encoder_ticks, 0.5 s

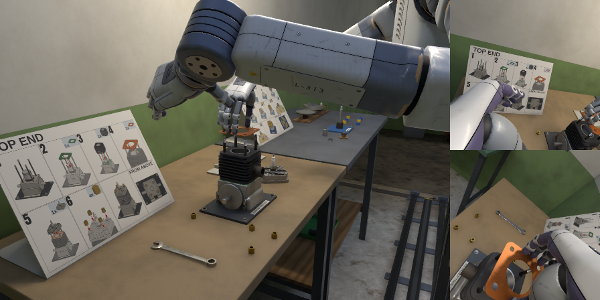R joints 54 27 -65 102 66 -65 -12, 499 16 236, 3 0 -100, 26 97 1, 69, tips 14 9 125, 21 92 126, 4 95 126, -12 88 122, -27 90 109. L joints -1 64 12 94 117 -65 6, 491 382 365, -7 -82 -57, -100 9 0, 96, tips 15 12 123, 21 -106 124, 4 -106 125, -13 -107 122, -28 -104 102. Torso joints 901. Base. Camera 269 975 469, 26 -92 -29, -96 -28 0
2664,2358,1308,3203,2794,1313,1907,69,14,9,125,21,92,126,4,95,126,-12,88,122,-27,90,109,2038,2781,2184,3120,3380,1307,2121,96,15,12,123,21,-106,124,4,-106,125,-13,-107,122,-28,-104,102,901,0,0,2048

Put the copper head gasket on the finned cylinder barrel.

2638,2357,1297,3190,2770,1340,1901,55,16,34,122,21,76,126,4,86,125,-12,88,122,-27,90,109,2038,2781,2184,3119,3380,1306,2121,96,15,12,123,21,-106,124,4,-106,125,-13,-107,122,-28,-104,102,901,0,0,2048
